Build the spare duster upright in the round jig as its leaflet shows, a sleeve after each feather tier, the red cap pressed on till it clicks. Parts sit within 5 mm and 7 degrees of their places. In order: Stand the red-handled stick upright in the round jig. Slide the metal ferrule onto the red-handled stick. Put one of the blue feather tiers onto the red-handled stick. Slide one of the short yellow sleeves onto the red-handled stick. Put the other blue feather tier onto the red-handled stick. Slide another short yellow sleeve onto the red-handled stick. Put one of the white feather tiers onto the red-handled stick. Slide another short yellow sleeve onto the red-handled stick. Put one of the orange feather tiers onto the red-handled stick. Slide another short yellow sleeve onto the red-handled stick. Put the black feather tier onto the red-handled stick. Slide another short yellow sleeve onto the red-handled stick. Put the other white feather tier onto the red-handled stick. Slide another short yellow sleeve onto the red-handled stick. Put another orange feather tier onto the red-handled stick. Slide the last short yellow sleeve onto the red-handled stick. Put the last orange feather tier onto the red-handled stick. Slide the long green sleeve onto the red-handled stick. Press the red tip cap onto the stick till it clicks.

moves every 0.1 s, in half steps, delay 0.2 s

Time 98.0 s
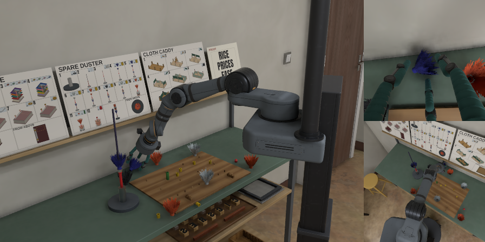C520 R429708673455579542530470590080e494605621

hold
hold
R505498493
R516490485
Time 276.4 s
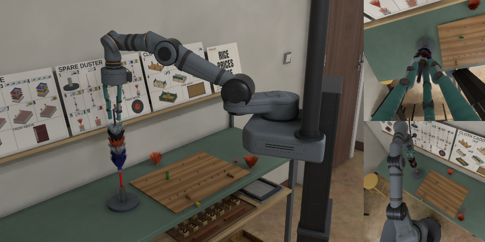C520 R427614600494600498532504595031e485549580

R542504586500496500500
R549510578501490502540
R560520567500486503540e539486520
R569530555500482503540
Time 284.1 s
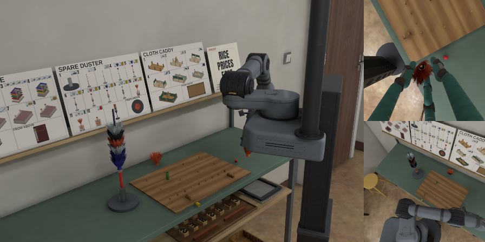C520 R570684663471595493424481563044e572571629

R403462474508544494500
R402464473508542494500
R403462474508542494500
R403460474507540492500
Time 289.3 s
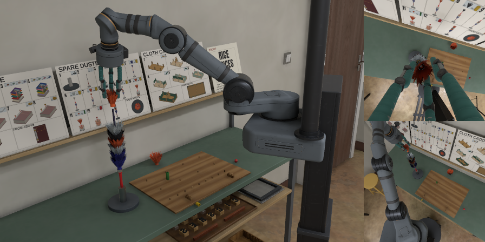C520 R424590593487595529487470594044e489537563

R500508500
R500506500
R500506500
R500504500
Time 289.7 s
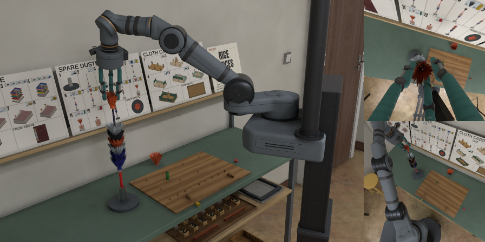C520 R424592593487595529487470594044e490537562

R500504500
R500504500
R500506500
R500506500
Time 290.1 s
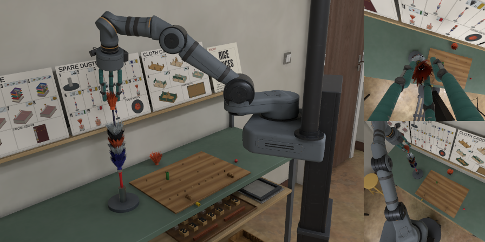C520 R424593593487595529487470594044e490537562

R500508500
R500508500
R500508500
R500508500
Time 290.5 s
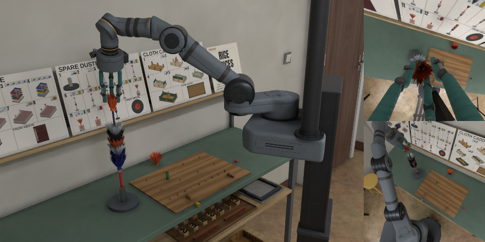C520 R424595593487595529487470594044e490537561

R500508500
R500504500
hold
hold
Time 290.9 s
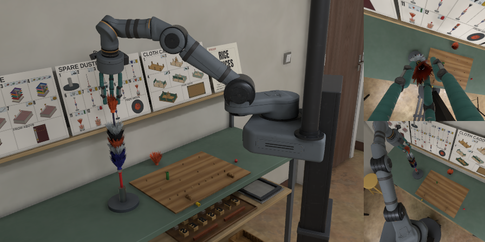C520 R424596593487595529487470594044e491537561

R500504500500500497500
R499510498
R497522500501500494500
R498534497498500494513
R498548497492500493500
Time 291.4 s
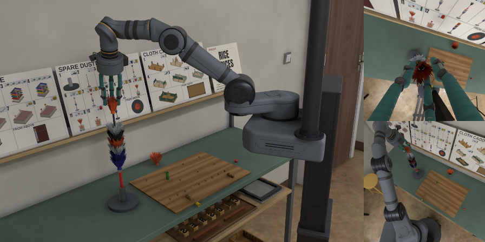C520 R424599593489595529487470594044e489539561

R500558497486500496500
R502556499485500497500
R502544499486502498500
R502530499490500500500
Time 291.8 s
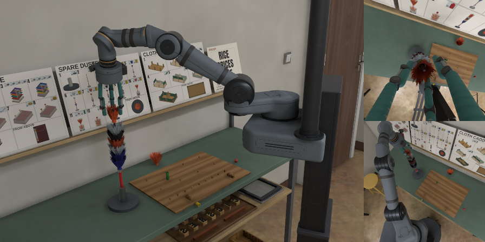C520 R424610592493598521486478597057e486543564

R502518499493500501525
hold
R500502500
hold
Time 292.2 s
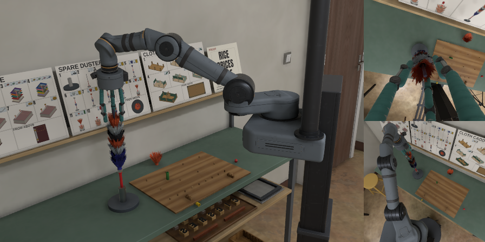C520 R424615592493599516486484598063e486544566

hold
hold
hold
hold
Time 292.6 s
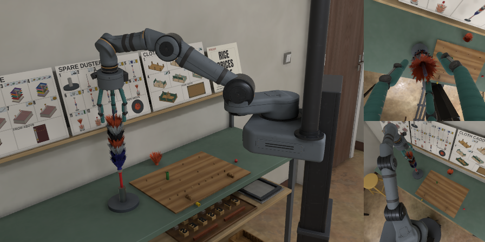C520 R424615592493599516486484598082e486544566

R500490500
R502478499
R508462497
R518454494
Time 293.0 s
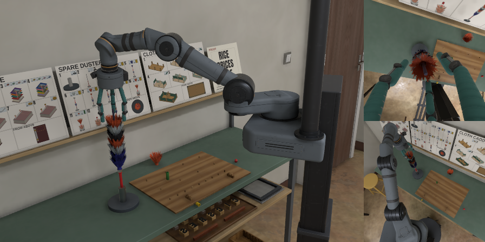C520 R424613592493599516486484598082e486543566

R542462485
R567476475
R581488467500494497500
R582498468499486496460
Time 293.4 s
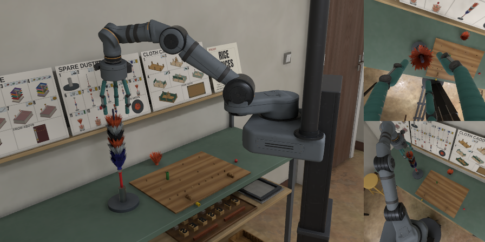C520 R432605589493599515486484598082e495534562

R568518482495472494460
R552534495493458491460e531486494
R540548502490446487460e512498509
R531552501490440487464
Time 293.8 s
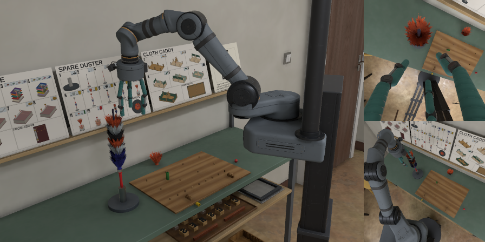C520 R447608585493599511466487593071e507525557

R531554504490436487500
R531554506490436487500
R532554505489434489500
R531554504489434489500
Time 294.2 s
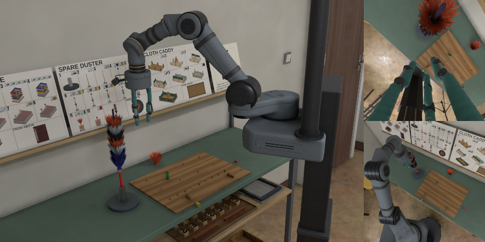C520 R454620585499600502427498568036e506526562

R532554505490436490500
R531554504488436491500
R532552505486436496500
R531552506482436499500
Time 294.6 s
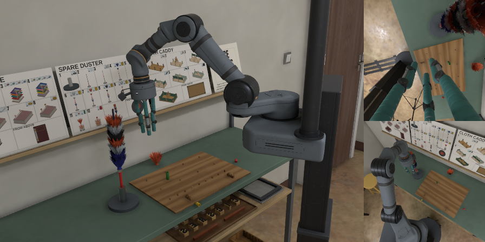C520 R461632586508600496403508525035e502529568

R531554504480436500500
R529554505480438503500
R529552505480438503500
R531552504480436503500
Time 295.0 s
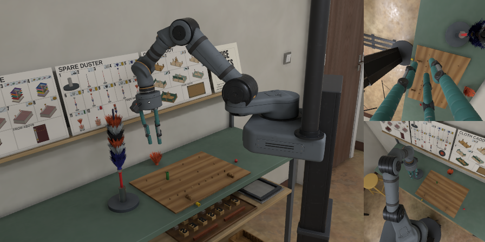C520 R467644587512598487403508476035e499533576

R531552504478436502500
R531552506478438502500
R531552506480438503500
R532554505478438505500
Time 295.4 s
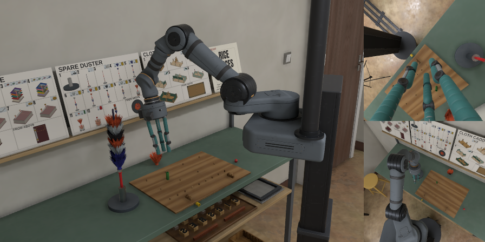C520 R474655588519596478425500434035e494540584

R531554504476438509500
R529552505474440513500
R532552505470442514500
R532552505471442515500
